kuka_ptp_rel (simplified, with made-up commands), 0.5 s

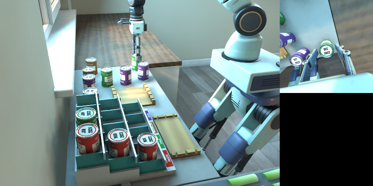R joints 29 43 -28 96 26 48 -66, 372 -398 865, 0 1 -100, -6 -100 -1, 72. Torso joints 342. Base. Camera 635 792 1299, -20 -85 -48, -97 23 0

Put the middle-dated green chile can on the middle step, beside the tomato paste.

PTP_REL {A1 0.03, A2 0.06, A3 0.01, A4 -0.05, A5 0.00, A6 0.02, A7 0.00}
GRIP(40.1)
